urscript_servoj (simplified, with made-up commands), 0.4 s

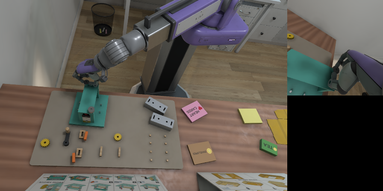R joints 63 81 87 -32 -62 65, 273 -604 111, 2 1 -100, -46 -89 -2, 2, tips 18 31 104, 18 64 105, 7 32 70, -8 29 65, -17 31 56. Torso joints 697. Base. Camera 785 -605 766, -53 28 -81, 23 96 18
servoj([1.0968, 1.4222, 0.087, -0.5605, -1.0801, 1.1378])
rq_move(249)
set_thumb([0.018, 0.031, 0.104])
set_index([0.018, 0.064, 0.105])
set_middle([0.007, 0.032, 0.070])
set_ring([-0.008, 0.029, 0.065])
set_little([-0.017, 0.031, 0.056])
set_torso([0.697])
set_base([0.000, 0.000, 0.0000])

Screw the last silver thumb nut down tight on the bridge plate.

servoj([1.1881, 1.3598, 0.035, -0.3578, -0.6733, 1.1486])
rq_move(246)
set_thumb([0.018, 0.030, 0.104])
set_index([0.018, 0.065, 0.105])
set_little([-0.016, 0.031, 0.057])
set_base([0.000, 0.000, -0.0004])
